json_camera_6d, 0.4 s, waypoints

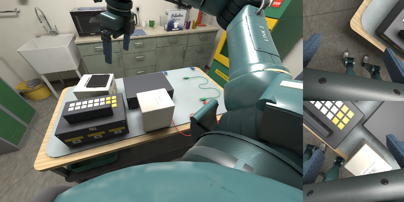R -120 -173 411, -24 61 75, 34 -67 66, 105. L -467 38 201, -16 53 83, 77 -45 44, 105. Base. Head -40 45. Camera 539, 0 -71 -71
{"right": {"position": [-0.120, -0.173, 0.411], "rotation": [-0.909, -0.414, 0.046, 0.339, -0.672, 0.659], "gripper": 0.105}, "left": {"position": [-0.467, 0.038, 0.201], "rotation": [-0.614, -0.714, 0.337, 0.772, -0.454, 0.445], "gripper": 0.105}, "base": [0.000, 0.000, 0.000], "head": [-0.699, 0.784]}

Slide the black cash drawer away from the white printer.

{"right": {"position": [-0.120, -0.173, 0.411], "rotation": [-0.909, -0.414, 0.046, 0.339, -0.672, 0.658], "gripper": 0.105}, "left": {"position": [-0.468, 0.038, 0.201], "rotation": [-0.614, -0.713, 0.338, 0.772, -0.454, 0.445], "gripper": 0.105}, "base": [-0.008, -0.045, 0.042], "head": [-0.697, 0.784]}
